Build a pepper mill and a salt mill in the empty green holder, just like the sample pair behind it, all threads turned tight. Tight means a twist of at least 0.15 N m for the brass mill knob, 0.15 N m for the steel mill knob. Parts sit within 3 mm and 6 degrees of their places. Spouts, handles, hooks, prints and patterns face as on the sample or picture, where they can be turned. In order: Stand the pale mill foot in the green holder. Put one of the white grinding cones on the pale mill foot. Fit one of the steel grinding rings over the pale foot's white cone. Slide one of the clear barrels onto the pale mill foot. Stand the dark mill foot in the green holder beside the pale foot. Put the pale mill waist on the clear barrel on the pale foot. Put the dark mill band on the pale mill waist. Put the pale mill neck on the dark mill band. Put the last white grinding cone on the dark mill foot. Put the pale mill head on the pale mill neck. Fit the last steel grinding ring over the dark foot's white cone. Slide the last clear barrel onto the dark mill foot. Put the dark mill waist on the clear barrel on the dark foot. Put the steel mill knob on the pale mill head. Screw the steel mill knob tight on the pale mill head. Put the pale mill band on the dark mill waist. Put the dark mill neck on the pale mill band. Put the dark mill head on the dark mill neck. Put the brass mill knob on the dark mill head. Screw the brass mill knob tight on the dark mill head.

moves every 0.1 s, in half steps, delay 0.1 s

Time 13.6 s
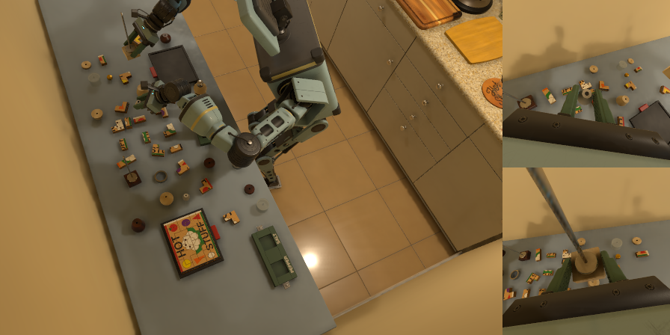C564 R406811516435564460448500585054e476783606 L421814455425565514518499598027e521793401

L500498500
R500500502500500500500
hold
R500500500
B499502502
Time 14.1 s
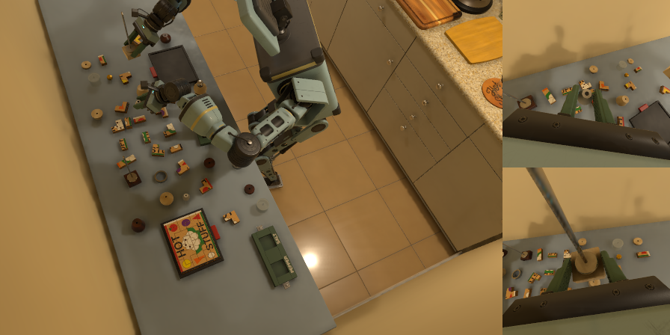C564 R407811516435564459447500585054e476783607 L421814455425565514518499598027e521793401

B498505506
B496510510
B494514513
B492518517
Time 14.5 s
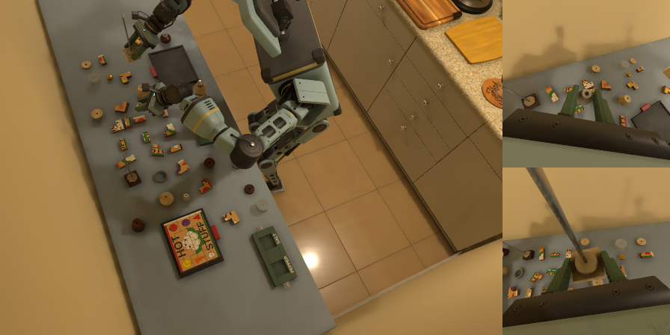C564 R408811510436564458445500584054e477783600 L424814449425565512516500599027e527793396

B490521521
L502500500 B489524524
B488527527
B487530529
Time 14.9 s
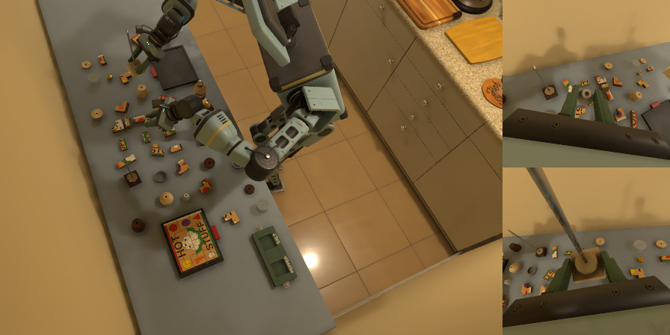C564 R416811490439564454440500580054e478783583 L436814430424565507509499600027e543793383

B485533532
B484534534
R502498500 B483535535
B483536536
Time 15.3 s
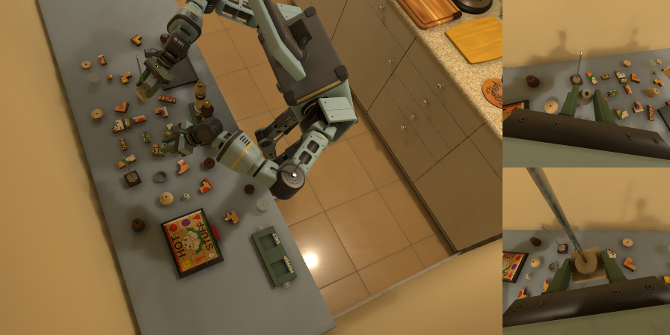C564 R430811460443564448432500574054e483783559 L456814403424565500499499600027e568793367

B483538537
B483538537
B483537536
B483536536
